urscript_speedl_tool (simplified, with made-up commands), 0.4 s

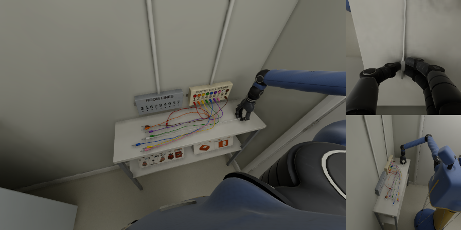R 537 772 663, 0 100 -1, -17 1 98, 8, tips 0 -17 176, 15 13 178, -15 14 178. Base. Head -22 48. Camera 793, 0 75 67, 100 0 0

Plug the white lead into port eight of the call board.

speedl(in_tool([0.000, -0.005, -0.053, 0.00, 0.00, -0.01]), a=5)
rq_move(255)
set_thumb([0.000, 0.006, -0.004])
set_index([0.000, -0.005, -0.003])
set_middle([0.000, -0.005, -0.003])
set_base([0.000, 0.000, 0.000])
set_head([0.00, 0.00])
